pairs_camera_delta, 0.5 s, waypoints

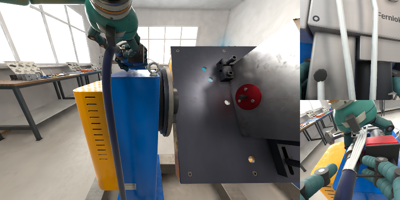R -96 -152 292, -26 -2 97, 96 9 26, 38, tips 0 -29 146, 12 27 146, -12 26 147. L -72 -152 440, 21 76 62, 97 -23 -4, 71, tips 0 54 145, 12 -36 145, -12 -33 145. Base. Head 0 20. Camera 1067, 0 -94 -34

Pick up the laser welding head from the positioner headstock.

R: position x=+24 y=-5 z=-58 rotation rx=-0.2 ry=+0.1 rz=-0.4 grip=+5 thumb thumb_x=+0 thumb_y=+0 thumb_z=+0 index index_x=+0 index_y=+2 index_z=+0 middle middle_x=+0 middle_y=+6 middle_z=+0 | L: position x=-1 y=-7 z=-4 rotation rx=+0.3 ry=+0.1 rz=+0.2 grip=-15 thumb thumb_x=+0 thumb_y=-31 thumb_z=-2 index index_x=+0 index_y=+21 index_z=-3 middle middle_x=+0 middle_y=+19 middle_z=-3 | base forward=+0 left=+0 turn_left=+0.0
